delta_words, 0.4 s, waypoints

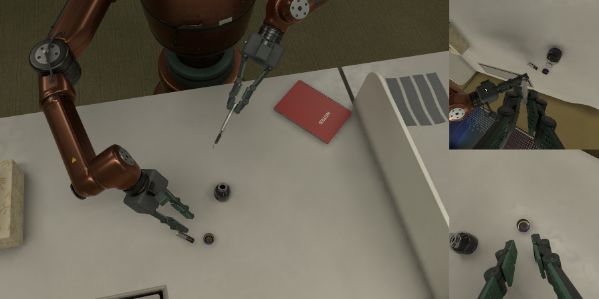R -91 1041 342, 53 83 -19, -34 -1 -94, 28. L 43 893 608, -44 58 -69, 90 29 -33, 11. Camera 1138, 1 88 47, 100 -2 0

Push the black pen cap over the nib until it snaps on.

R left 10 down 37 near 18 cw 8 L left 35 down 11 near 1 tipaway 29 ccw 35 tipleft 31 close 2
